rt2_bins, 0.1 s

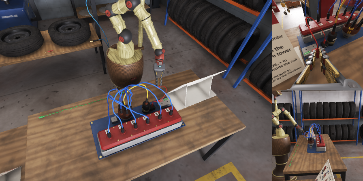R 513 69 138, 69 -39 -62, -49 -87 0, 11. Base. Camera 1192 -509 1059, -58 32 -75, 46 89 1

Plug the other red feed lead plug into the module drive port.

0 134 126 127 122 115 133 255 128 128 128
